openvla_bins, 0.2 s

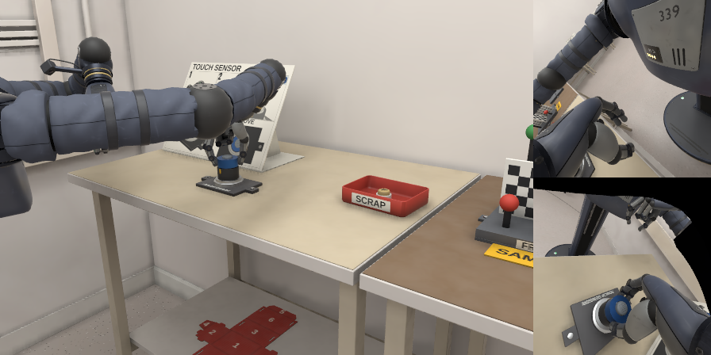R -93 -43 1115, 2 95 30, -100 0 6, 41, tips 15 18 124, 24 75 125, 6 73 125, -10 40 63, -21 39 58. L -370 -72 1041, 3 95 30, -34 -27 90, 39, tips 15 -20 125, 24 -74 126, 6 -74 125, -10 -40 66, -21 -39 60. Base. Camera 1209, -3 -95 -30

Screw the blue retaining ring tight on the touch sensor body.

128 128 128 128 129 129 69 129 129 128 127 127 128 128 127 128 128 128 127 128 128 127 128 128 128 128 128 128 103 128 128 128 128 128 128 128 128 128 128 128 128 128 128 128 128 128 128
